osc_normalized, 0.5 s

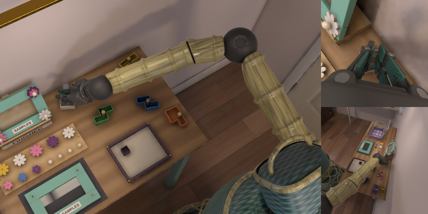R 738 427 57, 41 51 -76, 78 -63 1, 12. Camera 19 475 1532, 34 -23 -91, -37 -92 10

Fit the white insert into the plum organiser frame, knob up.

[-0.101, -0.101, 0.336, 0.001, 0.000, 0.041, 1.00]
